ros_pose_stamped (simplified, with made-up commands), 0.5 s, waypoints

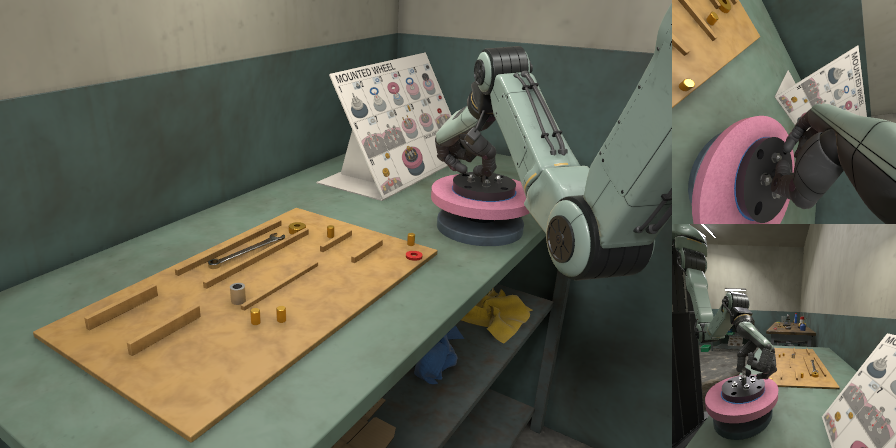R 632 -281 114, -3 -49 -87, 99 11 -9, 6, tips 22 38 129, 24 74 131, 8 52 89, -14 48 80. Base. Camera -116 556 493, 75 -52 -41, -57 -83 0
pose: {position: {x: 0.6322, y: -0.2815, z: 0.1139}, orientation: {x: 0.638, y: 0.726, z: -0.200, w: 0.158}}
gripper: {position: 0.0059}
thumb: {thumb_x: 0.0218, thumb_y: 0.0380, thumb_z: 0.1288}
index: {index_x: 0.0238, index_y: 0.0742, index_z: 0.1307}
middle: {middle_x: 0.0083, middle_y: 0.0519, middle_z: 0.0893}
ring: {ring_x: -0.0137, ring_y: 0.0482, ring_z: 0.0798}
base: {forward: 0.0000, left: 0.0000, turn_left: 0.000}

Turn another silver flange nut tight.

pose: {position: {x: 0.6326, y: -0.2817, z: 0.1039}, orientation: {x: 0.638, y: 0.726, z: -0.200, w: 0.159}}
gripper: {position: 0.0038}
thumb: {thumb_x: 0.0217, thumb_y: 0.0402, thumb_z: 0.1286}
index: {index_x: 0.0238, index_y: 0.0712, index_z: 0.1307}
middle: {middle_x: 0.0083, middle_y: 0.0524, middle_z: 0.0890}
ring: {ring_x: -0.0137, ring_y: 0.0481, ring_z: 0.0792}
